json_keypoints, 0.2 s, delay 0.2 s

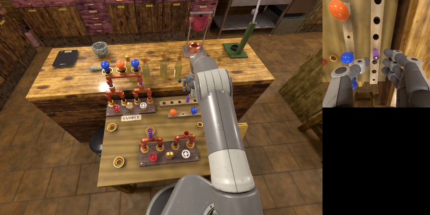R 679 387 134, 5 4 -100, 78 62 6, 36, tips 0 -30 176, 30 28 178, 0 29 178, -30 28 178. Base. Head 32 55. Camera 1 195 921, 48 30 -82, 53 -85 0
{"arm": {"points": [673.3, 382.0, 253.4, 657.2, 369.3, 131.9, 700.9, 403.7, 135.3], "thumb": [0.0, -30.3, 175.7], "index": [30.3, 28.4, 177.9], "middle": [0.0, 28.8, 178.1], "ring": [-30.3, 28.0, 178.1]}, "base": [0.0, 0.0, 0.000], "head": [0.563, 0.965]}

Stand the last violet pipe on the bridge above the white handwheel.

{"arm": {"points": [673.3, 382.2, 250.3, 657.8, 369.8, 128.6, 701.7, 404.3, 132.4], "thumb": [0.0, -30.4, 175.7], "index": [30.3, 27.6, 178.0], "middle": [0.0, 28.6, 178.2], "ring": [-30.3, 27.6, 177.6]}, "head": [0.561, 0.965]}
